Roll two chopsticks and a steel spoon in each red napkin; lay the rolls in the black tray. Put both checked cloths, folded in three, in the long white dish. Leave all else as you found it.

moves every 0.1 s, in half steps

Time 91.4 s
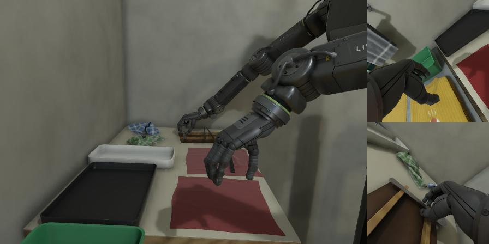C514 R502587558466594497406466492014t513526604i520553605m505553605r492534556l482533550e585502539 L523550359500600500599500512050t512492604i518429606m503429605r490429602l477427592e602481317

R502502498t500503500m500499500l501500499
Rt501508498i499496499m500497499r500500498l501500498
Rt501511496i499494498m500495498
Rt501510497r500500497l501500498
R504498500t500506498l501500498
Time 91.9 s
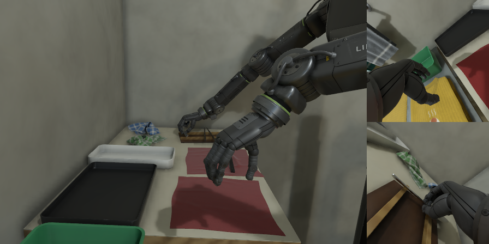C514 R502588558466594497406466492000t514536602i519547604m506548603r492534553l483533548e584503537 L523550359501600500599500512050t512492604i518429606m503429605r490429602l477427592e602481317

Rr500500498
Ri500499500r500500498l500500498
Rt500498501i500500501m500501501r500500498l500500498
Rt500495502i501502501m500502501r500500498l500500498
Rr500501498l500501499
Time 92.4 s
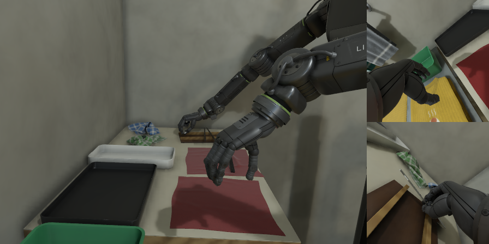C514 R502588558466594497406466492001t513534603i519548604m506549604r492533550l482533545e584503537 L523550359500600500599500512050t512492604i518429606m503429605r490429602l477427592e602481317

Rt500498501i500501500m500501501r500501499
R502496498i500499500
R502494498t500501500m500499500
R502492500
Rt500501500
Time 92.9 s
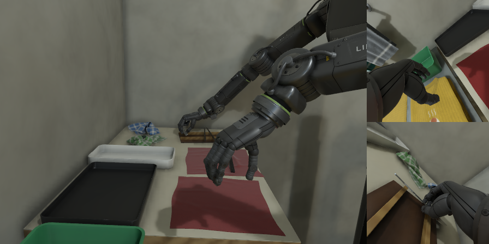C514 R502587558466594498406466492002t513533603i520547605m506549604r492534550l482534545e585502538 L523550359500600500599500512050t512492604i518429606m503429605r490429602l477427592e602481317

Rt500501500
Rt499497501i500502501m500501501r500500506l500499505
Rt500502500i500499500m500499500r500500505l500499504
Rt500507498i499497499m499497499r500500502l500500502
R504496499t501510496i499495498m499495498r500500498l500500498
